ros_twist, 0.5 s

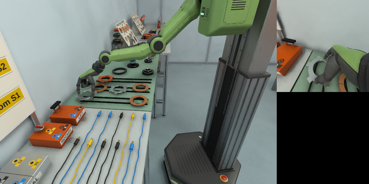R 729 -54 848, 14 39 -91, 94 -34 -1, 51, tips 15 2 125, 13 93 125, 6 44 64, -10 41 57. Base. Camera 493 761 1303, -6 -86 -51, -99 10 -4

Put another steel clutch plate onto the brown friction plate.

twist: {linear: {x: -0.060, y: -0.194, z: 0.065}, angular: {x: 0.10, y: 0.02, z: -0.49}}
gripper: {position: 0.037}
thumb: {thumb_x: 0.000, thumb_y: 0.000, thumb_z: 0.000}
index: {index_x: 0.000, index_y: 0.000, index_z: 0.000}
middle: {middle_x: 0.000, middle_y: 0.002, middle_z: -0.001}
ring: {ring_x: 0.000, ring_y: 0.002, ring_z: -0.002}
cmd_vel: {linear: {x: 0.000, y: 0.000}, angular: {z: 0.000}}
